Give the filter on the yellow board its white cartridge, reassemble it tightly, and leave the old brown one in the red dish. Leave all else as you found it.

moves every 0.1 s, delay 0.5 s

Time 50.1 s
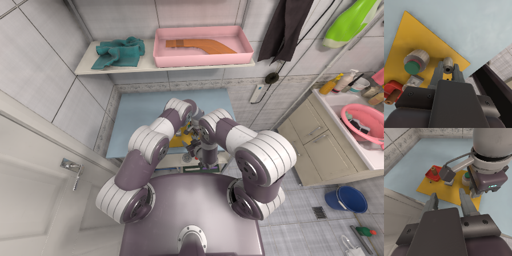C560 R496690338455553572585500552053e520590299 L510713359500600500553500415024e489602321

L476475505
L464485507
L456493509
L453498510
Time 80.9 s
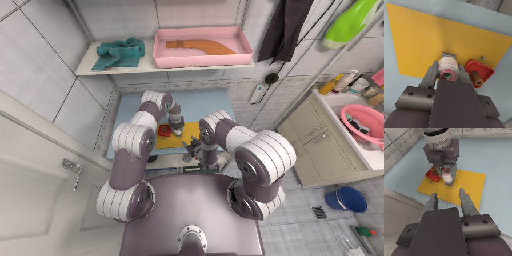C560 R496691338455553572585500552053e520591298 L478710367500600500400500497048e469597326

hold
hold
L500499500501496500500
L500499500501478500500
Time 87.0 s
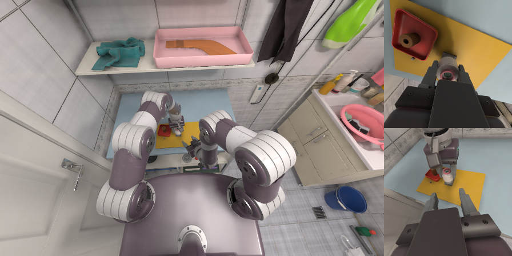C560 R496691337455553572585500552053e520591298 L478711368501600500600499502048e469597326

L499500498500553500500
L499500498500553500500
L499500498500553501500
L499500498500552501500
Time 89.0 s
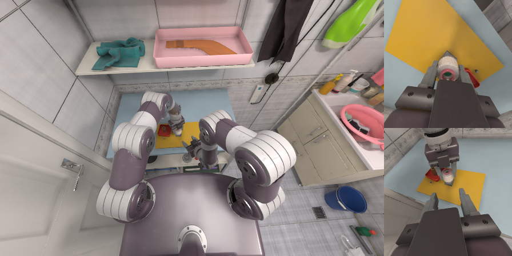C560 R496691338455553572585500552053e520591298 L478711367501600500416501445054e469598326

L500465499
L500458496500500500507
L498457489
L496461482499500501507
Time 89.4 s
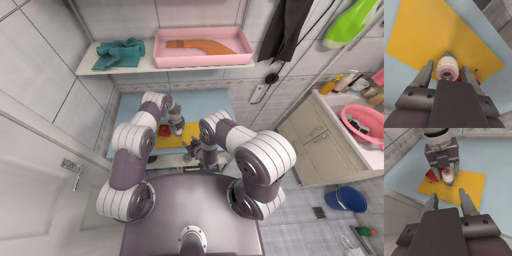C560 R496691338455553572585500552053e520591298 L478710367501600500415500447070e469596326

L495470475
L495478471499500500503
L495485475
L496490482
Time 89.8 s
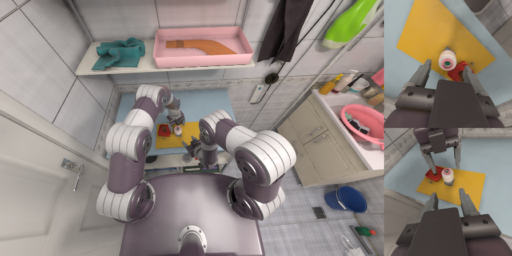C560 R496691337455553572585500552053e520591298 L478694366501600501415501447080e468581321

L498495490
hold
hold
hold
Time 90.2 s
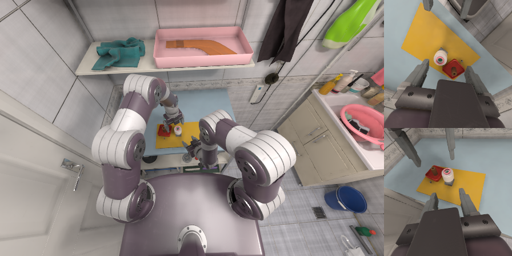C560 R496691338455553572585500552053e520591299 L476682356500600501415501447090e466569314

hold
hold
hold
hold
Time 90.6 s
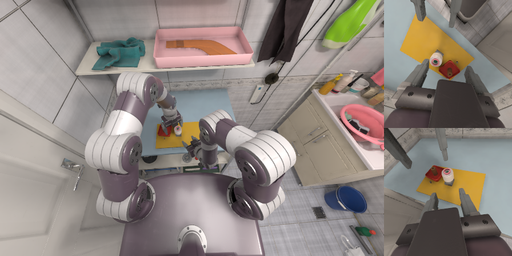C560 R496691338455553572585500552053e520591299 L475681353500600500415500447090e466567313

hold
hold
hold
hold
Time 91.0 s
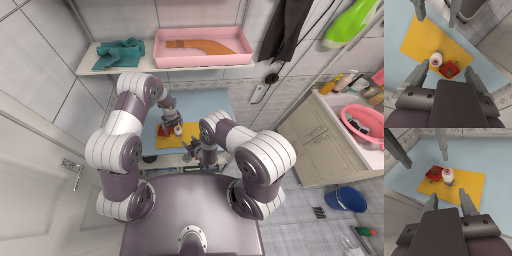C560 R496691338455553572585500552053e520591299 L475681353500600500415500447090e466567313

hold
hold
hold
hold
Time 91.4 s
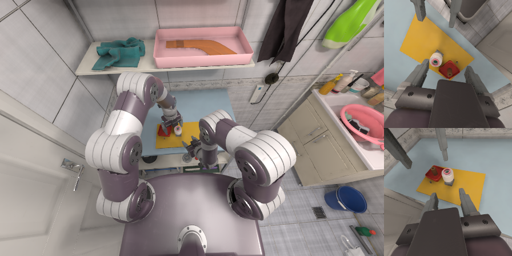C560 R496691338455553572585500552053e520591298 L475681353500600500415500447090e466567313

done
